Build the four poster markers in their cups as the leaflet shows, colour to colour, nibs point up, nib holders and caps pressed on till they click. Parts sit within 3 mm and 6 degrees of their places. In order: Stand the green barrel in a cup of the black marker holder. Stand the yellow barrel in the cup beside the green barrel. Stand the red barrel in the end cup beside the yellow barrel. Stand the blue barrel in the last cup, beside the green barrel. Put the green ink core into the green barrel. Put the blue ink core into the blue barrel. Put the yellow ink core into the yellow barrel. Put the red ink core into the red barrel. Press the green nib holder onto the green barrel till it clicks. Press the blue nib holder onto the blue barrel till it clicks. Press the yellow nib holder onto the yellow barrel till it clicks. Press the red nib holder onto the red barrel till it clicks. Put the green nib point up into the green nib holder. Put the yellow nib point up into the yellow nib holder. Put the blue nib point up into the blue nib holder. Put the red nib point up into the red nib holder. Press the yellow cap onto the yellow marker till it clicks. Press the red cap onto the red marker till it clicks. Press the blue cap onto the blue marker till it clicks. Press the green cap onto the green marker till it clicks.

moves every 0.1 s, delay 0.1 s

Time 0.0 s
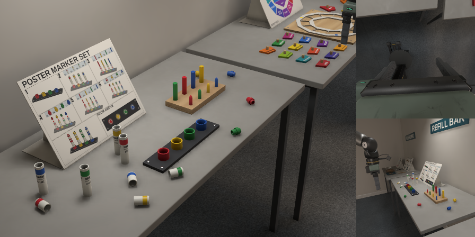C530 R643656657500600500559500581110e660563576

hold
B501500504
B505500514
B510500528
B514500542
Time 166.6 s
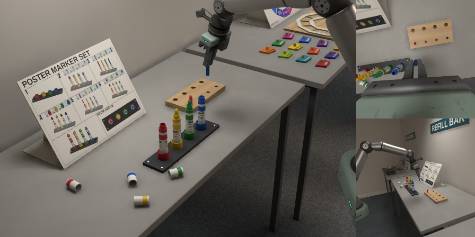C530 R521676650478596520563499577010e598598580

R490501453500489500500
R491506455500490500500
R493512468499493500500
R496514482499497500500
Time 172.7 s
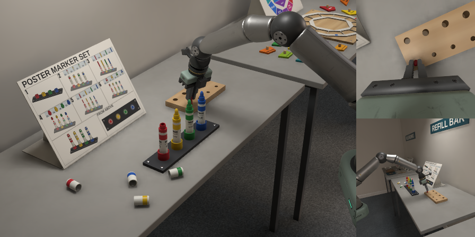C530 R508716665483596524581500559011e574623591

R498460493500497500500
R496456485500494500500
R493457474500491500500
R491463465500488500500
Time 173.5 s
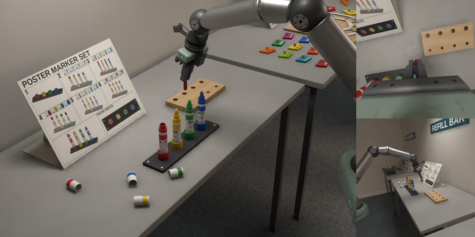C530 R501686644477595519564500577011e584607579

R487484452499487499500
R487487450500487500500
R487489449500487500500
R487491449499487500500
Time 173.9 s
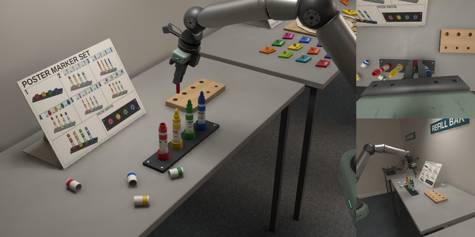C530 R495679622474596514547500588011e588602571

R486494449499487500500
R487497449500487501500
R487501449500488501500
R487506452499489500500
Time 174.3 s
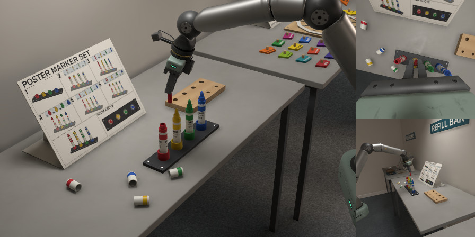C530 R489676599471595508528500596011e589600565

R490512465499492500500
R495515479500496500500
R498510490
hold
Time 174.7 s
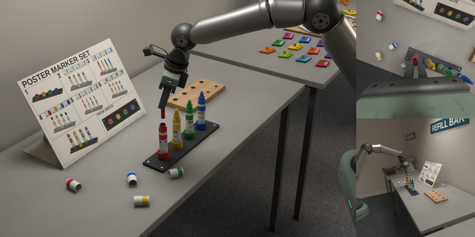C530 R484680583471595504517501599011e587601561

hold
hold
R500504500
R500507501
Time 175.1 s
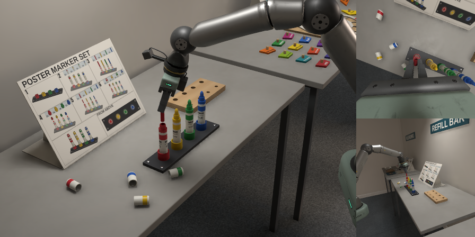C530 R484681582471595504517501599011e586602561

R500508500
R500508500
R500512500
R500515500
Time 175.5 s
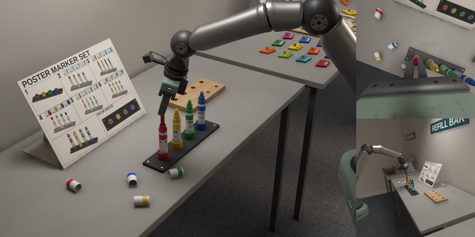C530 R484685583471595504517501599011e585602561

R500515500
R500513500
R500509500
hold
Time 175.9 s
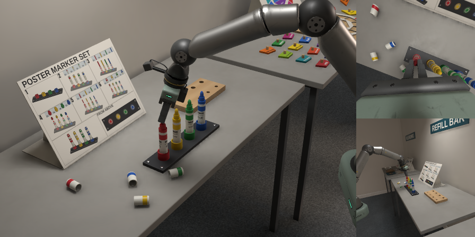C530 R484691583471595504517501599011e584604561

R500501500
hold
hold
hold
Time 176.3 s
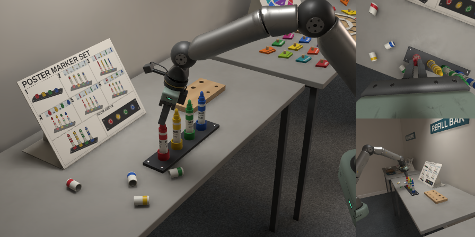C530 R484692583471596504517501599011e583604561

R500500500500500500520
hold
hold
hold
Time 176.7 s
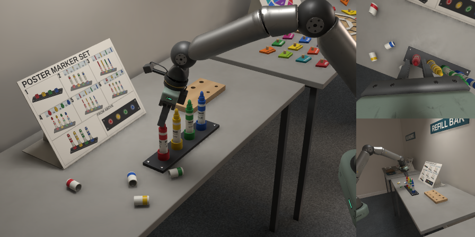C530 R484692583471596504517501599031e583604561

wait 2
R500488500
R500475498500499501522
R500465491500498504500
R499462482501497506500
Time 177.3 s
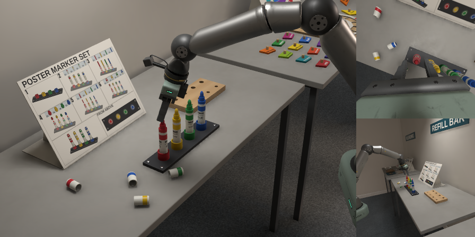C530 R484685582469595504516501599052e585602561

R498472468501497508500
R497488457500497509500
R496504454500497509500
R496514455501496509500
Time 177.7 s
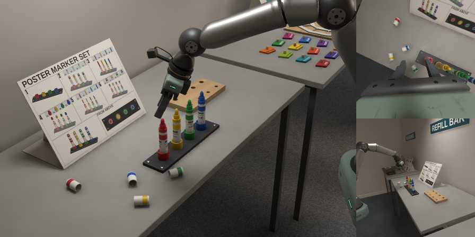C530 R482675566457590503511502599053e593597556

R495523457501496509500
R494527459500497509500
R494531463500497509500
R494534466500496509500
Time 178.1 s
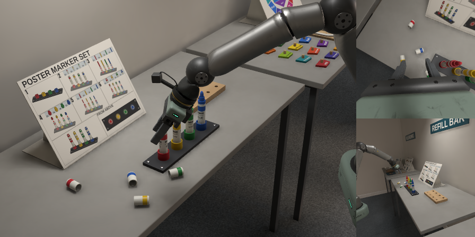C530 R479686548445584502505501600053e593597548

R493537469500496509500
R491539472501496509500
R490541477501496508500
R490541482500497508500
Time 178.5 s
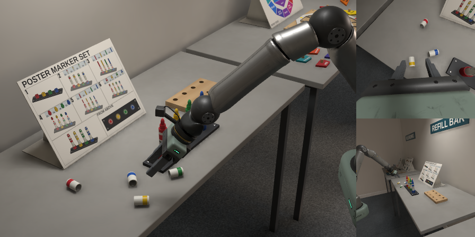C530 R475703534434575499499500600053e587602540

R491534490500499506500
R494524495
R497512499500499501500
hold
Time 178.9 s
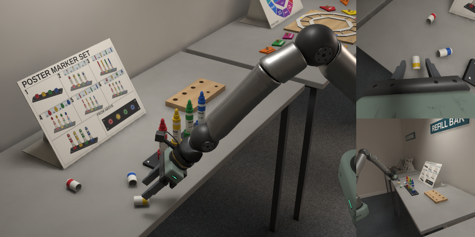C530 R472716530429571498497500600053e579611534

R500500500
hold
R499501500
R497508500
R495516500
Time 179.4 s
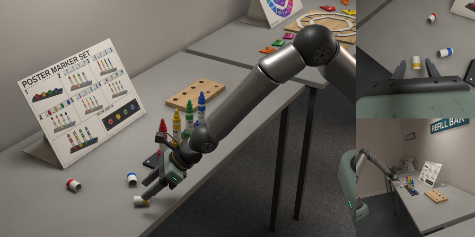C530 R471717530429571497496500600053e578612534

R494518499
R495516499
R497510500
R498505500
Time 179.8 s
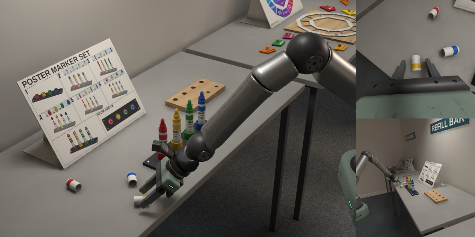C530 R469724530429571497496500600053e573617534

hold
R500501500
R501500500500500500460
R500500500500500500460
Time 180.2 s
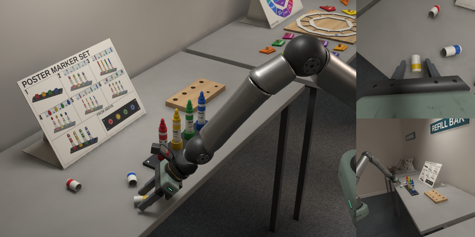C530 R469725530429571497496500600053e572618533

R500500500500500500460
hold
hold
hold
R500486501501499499500
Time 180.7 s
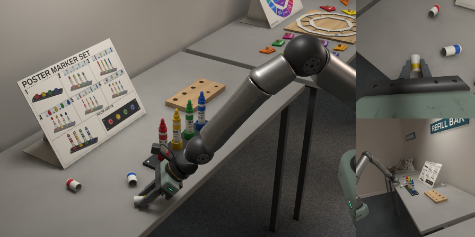C530 R469725530429571497496500600025e572618533

R501473502502498497500
R502468505506495494500
R503470508509491490500
R505472511510490488500
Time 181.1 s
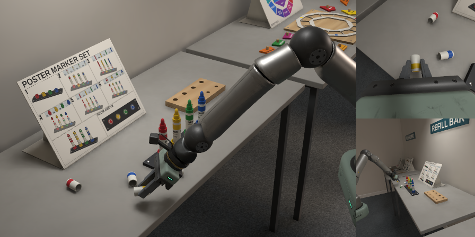C530 R469716531433574498492495600025e576613536

R505474514511490488500
R505478514511490488500
R506479517511490488500
R507480518511490488500
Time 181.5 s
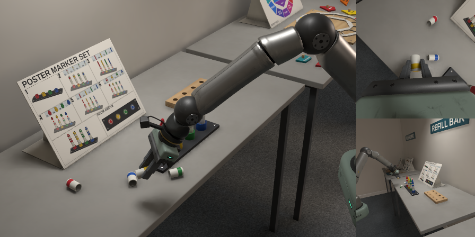C530 R472704537448585501474483595025e579608545

R507481519511490488500
R507483520511490489500
R507484521510491489500
R508484521511491488500
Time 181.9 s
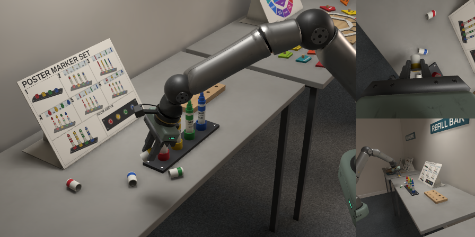C530 R475695545464593509456474586025e580607549

R508486523511490488500
R508487524511490488500
R508487524511490488500
R508488524511490489500
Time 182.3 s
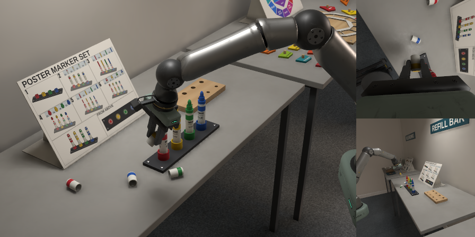C530 R479689555479596520438471573025e578608551

R509489525511491489500
R509490525511491488500
R508490525511490488500
R509491525511490488500
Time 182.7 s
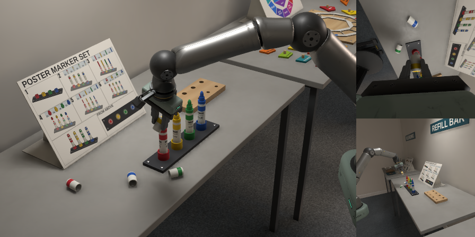C530 R483683566493594533423473558025e576610552

R509492526511490489500
R509493526511490489500
R509494526511490488500
R509495526511490488500
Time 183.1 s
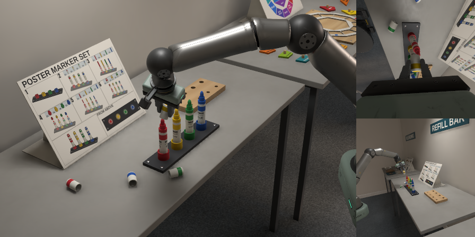C530 R488680578503588548411481541025e575612552

R509497527512490489500
R509499528512490489500
R509502527510491489500
R508509524507493492500
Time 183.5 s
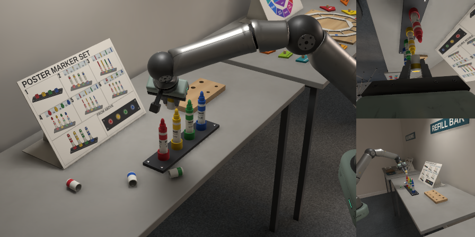C530 R492678590510577563403492524025e574612552

R506513518505496495500
R504509509
hold
R500500500
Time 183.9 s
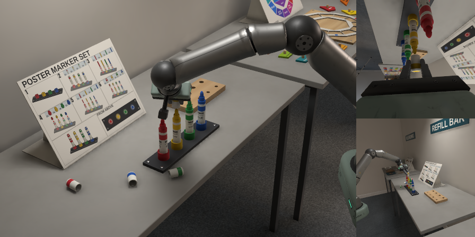C530 R495682598512571570401500517025e574613553

hold
R500500500
hold
R500503500
R500509500
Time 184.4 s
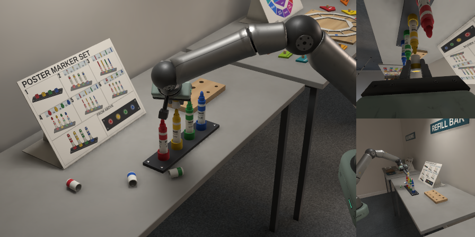C530 R495682598512571569401500517025e574612553

R500513500501500500500
R500514500
R500513500
R500510500
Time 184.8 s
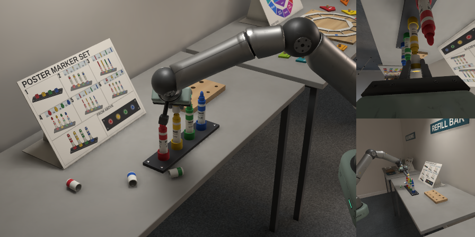C530 R495687598512570570401500517025e573614553

R500508500
R500508500
R500507500
hold
